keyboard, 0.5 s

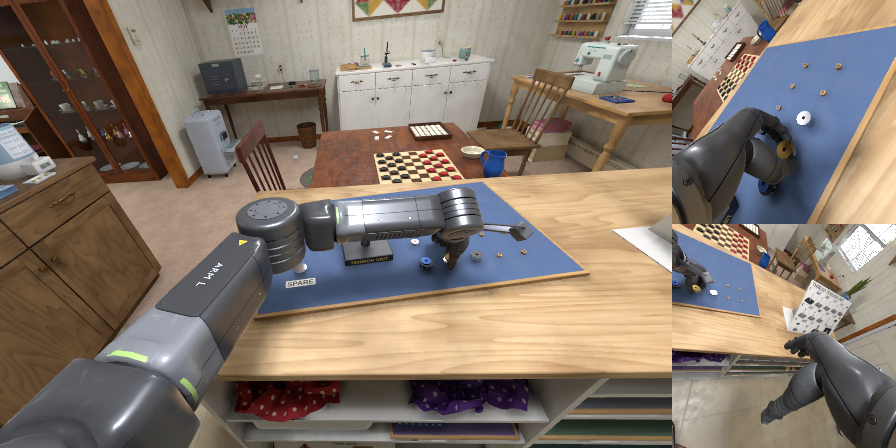R 409 191 65, 0 100 0, 52 0 86, 96, tips 15 -12 123, 21 106 124, 4 106 125, -13 107 122, -28 104 102. L 236 463 455, 0 100 0, -41 0 -91, 25, tips 16 -26 124, 24 -66 125, 7 -66 125, -10 -42 56, -22 -41 51. Base. Head 31 29. Camera 491, -5 60 80, 100 8 0

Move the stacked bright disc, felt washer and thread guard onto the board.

L> z7 thumb 0 11 2 index 1 -7 1 middle 0 -8 2
